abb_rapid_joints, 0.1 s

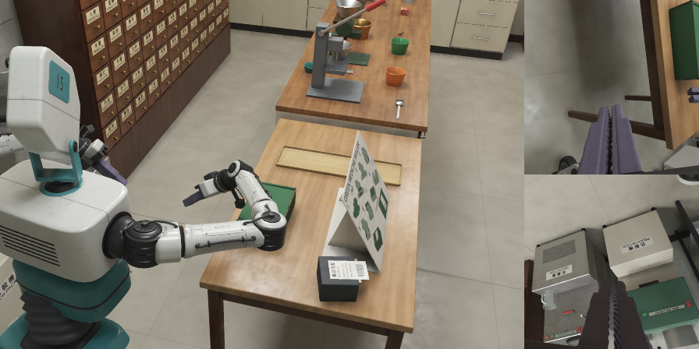R joints 80 52 -87 95 123 -57 -39, 486 -94 932, 1 74 -68, -93 26 27, 6. L joints 66 66 -68 112 103 -56 51, 469 155 941, 22 -64 -74, 12 -73 67, 3. Torso joints 341. Base. Camera -713 -853 2033, 76 31 -58, 40 -92 2
T_ROB_R: MoveAbsJ [79.9,52.0,-86.6,95.0,123.1,-56.6,-38.6], vmax, fine, tool0;
T_ROB_R: g_MoveTo 6.0;
T_ROB_L: MoveAbsJ [66.3,65.7,-67.9,112.3,102.5,-56.4,50.7], vmax, fine, tool0;
T_ROB_L: g_MoveTo 2.8;
Set_torso [340.6];
Set_base [0.0,0.0,0.0];

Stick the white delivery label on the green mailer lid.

T_ROB_R: MoveAbsJ [79.9,51.6,-86.6,94.6,123.2,-56.8,-38.6], vmax, fine, tool0;
T_ROB_R: g_MoveTo 8.0;
T_ROB_L: MoveAbsJ [66.3,65.6,-67.9,112.1,102.6,-56.3,50.6], vmax, fine, tool0;
T_ROB_L: g_MoveTo 6.4;
Set_base [-40.9,2.1,-5.0];
